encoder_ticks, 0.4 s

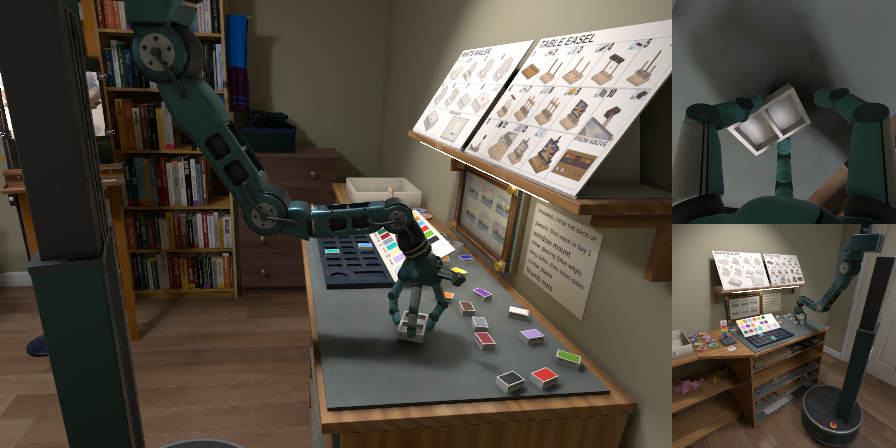R joints 23 25 72 -2 -62 162, 518 -231 866, -16 -19 -97, -98 17 12, 66, tips 0 -36 152, 40 23 152, -36 21 153. Torso joints 761. Base. Camera 45 -893 1361, 37 87 -32, 92 -38 3
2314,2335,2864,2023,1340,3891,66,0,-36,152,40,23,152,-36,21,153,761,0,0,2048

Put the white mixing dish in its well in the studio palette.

2273,2310,2984,2066,1235,3699,52,0,-27,150,40,23,152,-24,14,150,761,0,0,2048
